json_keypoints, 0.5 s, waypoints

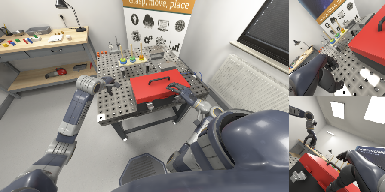R 404 -287 217, 70 43 -57, 48 30 82, 96, tips 15 -9 124, 21 102 125, 4 103 125, -13 103 122, -28 101 104. L 561 54 208, 13 -4 -99, -94 30 -14, 44, tips 15 -17 124, 21 -76 125, 4 -76 125, -13 -77 121, -28 -79 109. Camera 104 -21 679, 58 -18 -79, -30 -96 0
{"right": {"points": [319.5, -338.7, 284.5, 376.2, -304.4, 168.8, 431.8, -269.7, 264.4], "thumb": [15.0, -8.8, 124.1], "index": [21.1, 101.6, 125.5], "middle": [4.5, 102.6, 125.2], "ring": [-12.6, 103.2, 121.7], "little": [-28.2, 100.6, 104.4]}, "left": {"points": [545.1, 59.1, 326.9, 530.8, 63.3, 203.6, 591.3, 44.1, 212.6], "thumb": [14.7, -17.2, 123.9], "index": [21.2, -76.3, 125.5], "middle": [4.2, -76.3, 125.1], "ring": [-12.9, -76.8, 121.4], "little": [-27.6, -78.8, 109.1]}}

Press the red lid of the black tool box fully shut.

{"right": {"points": [307.2, -347.2, 324.5, 358.0, -315.5, 205.5, 418.0, -278.5, 297.1], "thumb": [15.0, -8.8, 124.2], "index": [21.0, 101.9, 125.4], "middle": [4.5, 102.4, 125.9], "ring": [-12.6, 103.1, 121.5], "little": [-28.4, 102.2, 103.9]}, "left": {"points": [545.3, 57.9, 326.4, 531.0, 62.2, 203.1, 591.4, 43.1, 212.1], "thumb": [14.8, -17.0, 123.9], "middle": [4.3, -76.7, 125.1], "ring": [-12.9, -77.0, 121.4], "little": [-27.6, -79.0, 109.1]}}
